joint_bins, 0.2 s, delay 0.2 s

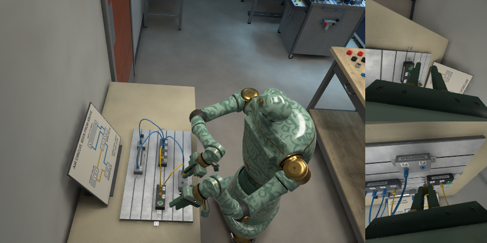R joints 95 0 -74 93 95 -138 139, 570 48 135, 58 -9 -81, 13 99 -2, 12. L joints 68 10 -8 101 71 -137 -36, 675 219 203, 68 -13 -72, 70 -18 69, 28. Torso joints 200. Base. Camera 891 710 1324, -26 -62 -74, -95 30 8

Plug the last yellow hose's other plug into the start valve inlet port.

126 128 127 128 123 130 127 0 129 131 126 130 126 129 121 64 128 128 128 128
